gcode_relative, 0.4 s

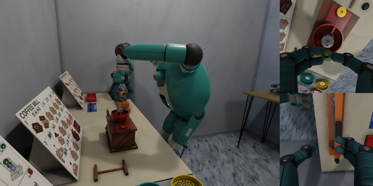R 343 -293 255, 1 0 -100, 100 1 1, 38, tips 0 -28 145, 12 27 146, -12 27 146. L 503 361 213, 5 2 -100, -91 -41 -5, 13, tips 0 18 129, 12 -13 131, -12 -13 131. Base. Camera 633 1115 442, -28 -93 -24, -96 28 2

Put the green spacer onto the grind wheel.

T1 G91 G1 X0.0 Y0.0 Z0.0 A0.0 B0.0 C0.0 S37.9
T2 G91 G1 X5.0 Y-8.9 Z-17.4 A0.4 B-1.2 C0.0 S0.0
